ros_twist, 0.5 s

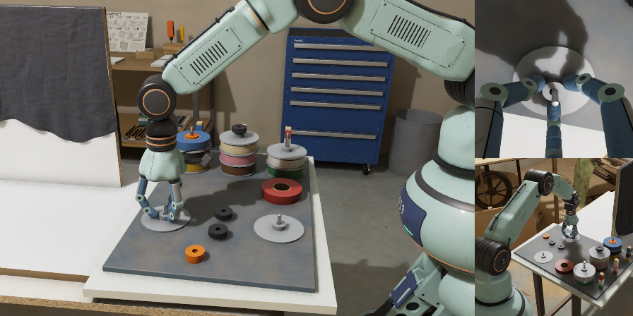R 611 81 85, -1 0 -100, 30 95 0, 27, tips 0 -20 147, 18 10 147, -20 12 146. Base. Camera 411 840 554, 6 -91 -41, -100 -7 2

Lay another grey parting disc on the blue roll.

twist: {linear: {x: -0.001, y: 0.000, z: 0.001}, angular: {x: 0.00, y: 0.00, z: 0.00}}
gripper: {position: 0.007}
thumb: {thumb_x: 0.000, thumb_y: 0.015, thumb_z: -0.007}
index: {index_x: -0.018, index_y: -0.011, index_z: -0.010}
middle: {middle_x: 0.018, middle_y: -0.010, middle_z: -0.010}
cmd_vel: {linear: {x: 0.000, y: 0.000}, angular: {z: 0.000}}
